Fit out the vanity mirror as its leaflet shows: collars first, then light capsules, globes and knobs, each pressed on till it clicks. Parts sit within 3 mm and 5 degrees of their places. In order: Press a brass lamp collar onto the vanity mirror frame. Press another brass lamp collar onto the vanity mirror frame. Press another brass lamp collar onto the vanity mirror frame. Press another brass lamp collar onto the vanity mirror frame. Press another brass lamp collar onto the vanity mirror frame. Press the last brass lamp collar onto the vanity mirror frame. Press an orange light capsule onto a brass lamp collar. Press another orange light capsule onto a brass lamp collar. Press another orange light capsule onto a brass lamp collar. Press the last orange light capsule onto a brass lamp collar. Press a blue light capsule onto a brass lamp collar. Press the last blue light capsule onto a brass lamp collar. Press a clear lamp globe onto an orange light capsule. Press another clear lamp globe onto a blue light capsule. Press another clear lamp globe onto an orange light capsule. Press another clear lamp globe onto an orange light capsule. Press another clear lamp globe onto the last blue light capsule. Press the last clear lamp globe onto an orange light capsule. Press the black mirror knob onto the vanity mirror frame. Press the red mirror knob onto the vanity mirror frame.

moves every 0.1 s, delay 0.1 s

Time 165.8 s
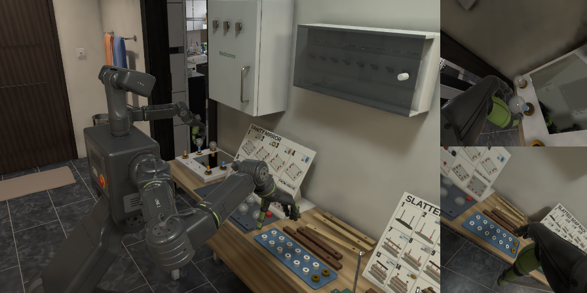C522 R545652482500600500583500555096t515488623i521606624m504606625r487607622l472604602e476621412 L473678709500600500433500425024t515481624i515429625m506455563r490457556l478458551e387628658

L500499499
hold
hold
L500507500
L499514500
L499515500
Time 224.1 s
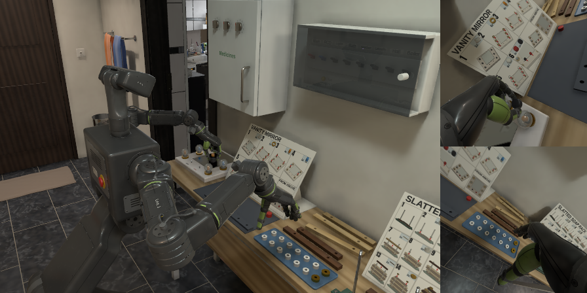C522 R545652481500600500583500555096t515488623i521606624m504606625r487607622l472604602e476621412 L490675650500600500400500503008t515469624i516436625m507455562r490457556l478458551e388629658

L466500541e469497497
L466500542e471496496
L466505541e474498495
L468509538e478500495
L474519531e485502496
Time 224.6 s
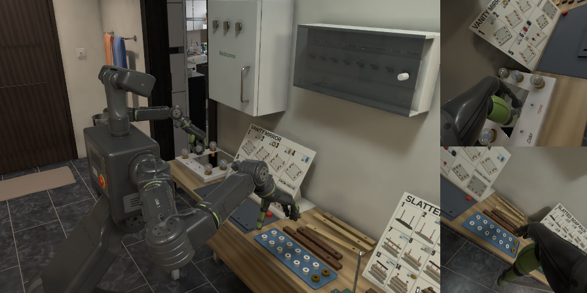C522 R544652482500600500583500555096t515488623i521606624m504606625r487607622l472604602e476621412 L471677672500600500400500503008t515469624i516436625m507455562r490457556l478458551e373627656

L481526522e493504498
L490525513
L496519505
L499509501
hold
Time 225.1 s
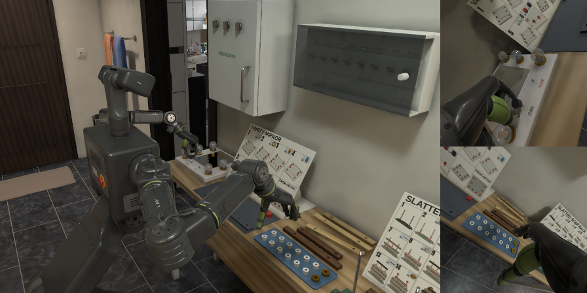C522 R544652482500600500583500555096t515488623i521606624m504606625r487607622l472604602e476621412 L464688680500600500400500503008t515469624i516436625m507455562r490457556l478458551e371629655

hold
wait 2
L501500500
hold
L501499499
hold
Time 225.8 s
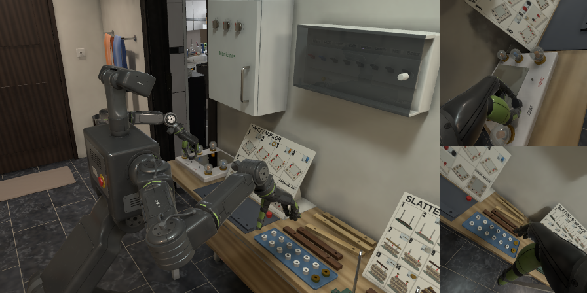C522 R544652482500600500583500555096t515488623i521606624m504606625r487607622l472604602e476621412 L464688680500600500400500503008t515469624i516436625m507455562r490457556l478458551e372630655

Lt502489497i501511497
hold
L500501500
L500504501500500502500
L500506501500500503500
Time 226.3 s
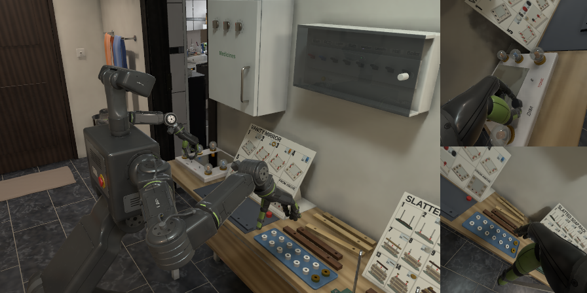C522 R544652482500600500583500555096t515488623i521606624m504606625r487607622l472604602e476621412 L464688680500600500400500503008t516469624i515436625m507455562r490457556l478458551e372630656

L500505500
L500503500
L500502500
L500502500
L499503500
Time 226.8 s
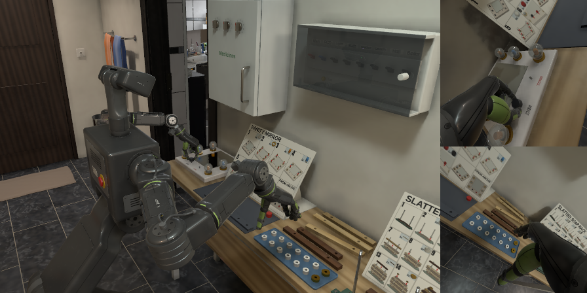C522 R544652482500600500583500555096t515488623i521606624m504606625r487607622l472604602e476621412 L464691680497600500400497503008t516469624i515436625m507455562r490457556l478458551e373630656

hold
hold
hold
L500503500
L500505500
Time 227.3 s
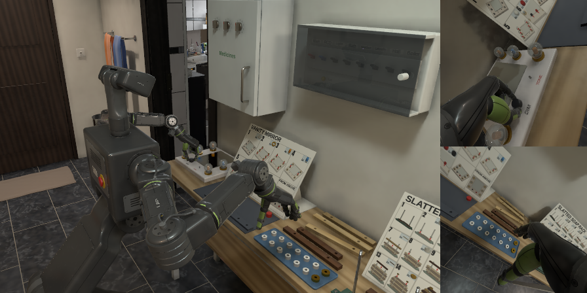C522 R544652482500600500583500555096t515488623i521606624m504606625r487607622l472604602e476621412 L464692680497600500400497503008t516469624i515436625m507455562r490457556l478458551e373631656

L500505500
L500503500
L500503500
L500502500
L500498499t500489497
